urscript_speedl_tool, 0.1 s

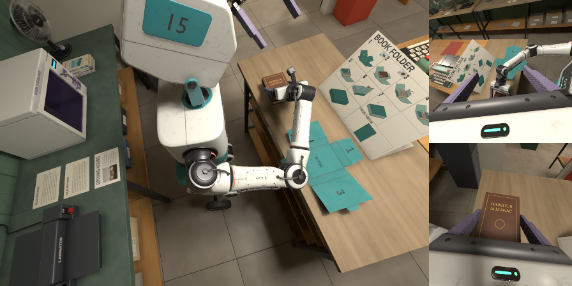R 202 773 638, -16 67 72, 98 0 22, 110. L 134 392 537, 57 63 -53, -76 14 -64, 128. Base. Camera 1746, -13 90 42, 99 14 0

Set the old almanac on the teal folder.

speedl(in_tool([0.008, 0.035, -0.215, -0.56, 0.00, 0.54]), a=5) # right
rq_move(68) # right
speedl(in_tool([-0.065, 0.031, 0.090, -0.18, -0.05, 0.07]), a=5) # left
rq_move(52) # left
set_base([0.000, 0.000, 0.00])
